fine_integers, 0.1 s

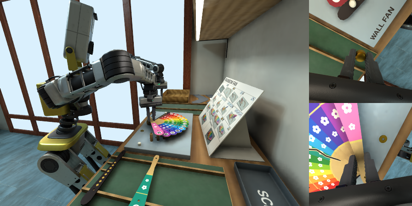R 410 -69 899, 0 0 -100, -98 -18 0, 15. L 482 198 938, 0 0 -100, -100 6 0, 20. Base. Camera 389 -778 1186, 6 96 -27, 100 -7 -4
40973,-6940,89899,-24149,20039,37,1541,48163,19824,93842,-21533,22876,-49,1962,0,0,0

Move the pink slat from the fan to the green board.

40974,-6940,90899,-24148,20040,37,0,48158,19825,93850,-21533,22875,-50,39,-14,4,-1
